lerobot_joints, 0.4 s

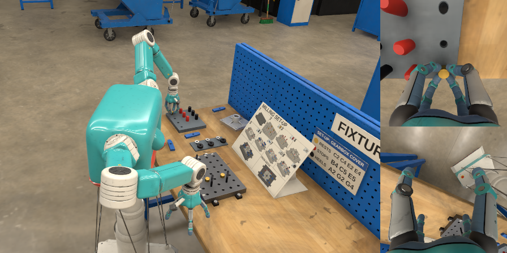R joints 124 101 -124 140 -79 72 133, 289 -357 166, -1 0 -100, -17 98 0, 126, tips 0 -73 123, 72 0 123, 0 72 123, -72 0 123. L joints 40 130 -95 122 -74 34 -117, 141 600 42, 0 0 -100, -30 -95 0, 17, tips 0 16 123, 15 0 123, 0 -14 123, -15 0 123. Torso joints 450. Base. Camera 287 -1224 1079, -1 85 -53, 100 5 6
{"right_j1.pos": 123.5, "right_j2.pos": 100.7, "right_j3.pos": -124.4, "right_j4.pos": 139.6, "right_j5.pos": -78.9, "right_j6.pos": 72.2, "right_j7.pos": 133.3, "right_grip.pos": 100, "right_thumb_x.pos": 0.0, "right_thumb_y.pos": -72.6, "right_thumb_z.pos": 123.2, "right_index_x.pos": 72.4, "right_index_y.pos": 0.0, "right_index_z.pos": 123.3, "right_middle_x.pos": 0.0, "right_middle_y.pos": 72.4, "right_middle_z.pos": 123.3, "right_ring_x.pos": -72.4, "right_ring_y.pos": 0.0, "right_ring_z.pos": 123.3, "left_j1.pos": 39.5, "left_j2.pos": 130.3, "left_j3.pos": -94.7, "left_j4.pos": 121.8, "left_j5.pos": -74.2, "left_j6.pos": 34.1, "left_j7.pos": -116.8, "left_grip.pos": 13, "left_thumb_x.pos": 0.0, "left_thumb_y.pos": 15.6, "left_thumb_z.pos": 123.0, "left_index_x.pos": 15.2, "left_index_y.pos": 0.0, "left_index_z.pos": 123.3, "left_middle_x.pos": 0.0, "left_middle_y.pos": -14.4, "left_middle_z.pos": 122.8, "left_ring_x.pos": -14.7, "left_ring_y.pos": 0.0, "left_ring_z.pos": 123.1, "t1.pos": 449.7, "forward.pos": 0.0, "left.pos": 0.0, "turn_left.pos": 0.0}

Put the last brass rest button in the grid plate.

{"right_j1.pos": 123.5, "right_j2.pos": 100.6, "right_j3.pos": -124.4, "right_j4.pos": 139.5, "right_j5.pos": -78.8, "right_j6.pos": 72.2, "right_j7.pos": 133.2, "right_grip.pos": 100, "right_thumb_x.pos": 0.0, "right_thumb_y.pos": -72.5, "right_thumb_z.pos": 123.2, "right_index_x.pos": 72.3, "right_index_y.pos": 0.0, "right_index_z.pos": 123.3, "right_middle_x.pos": 0.0, "right_middle_y.pos": 72.3, "right_middle_z.pos": 123.3, "right_ring_x.pos": -72.3, "right_ring_y.pos": 0.0, "right_ring_z.pos": 123.3, "left_j1.pos": 42.3, "left_j2.pos": 134.3, "left_j3.pos": -85.8, "left_j4.pos": 128.0, "left_j5.pos": -74.7, "left_j6.pos": 43.3, "left_j7.pos": -107.1, "left_grip.pos": 2, "left_thumb_x.pos": 0.0, "left_thumb_y.pos": 3.7, "left_thumb_z.pos": 116.8, "left_index_x.pos": -2.8, "left_index_y.pos": 0.0, "left_index_z.pos": 113.2, "left_middle_x.pos": 0.0, "left_middle_y.pos": 1.3, "left_middle_z.pos": 114.0, "left_ring_x.pos": 2.1, "left_ring_y.pos": 0.0, "left_ring_z.pos": 113.2, "t1.pos": 449.5, "forward.pos": 0.0, "left.pos": 0.1, "turn_left.pos": 0.0}
